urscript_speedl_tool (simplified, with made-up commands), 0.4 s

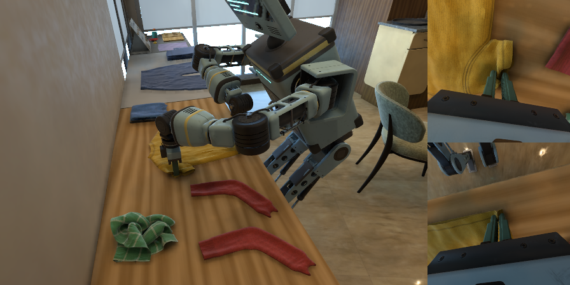R 86 631 904, 0 100 -1, 22 -1 -98, 5. L -167 631 779, -1 100 -1, 22 -1 -97, 13. Base. Camera 1445, -2 55 84, 100 4 0

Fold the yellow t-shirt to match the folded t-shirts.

right: speedl(in_tool([-0.002, -0.005, 0.000, -0.01, 0.00, 0.00]), a=5)
right: rq_move(250)
left: speedl(in_tool([0.001, -0.009, 0.001, 0.00, 0.00, 0.00]), a=5)
left: rq_move(242)
set_base([0.000, 0.000, 0.000])
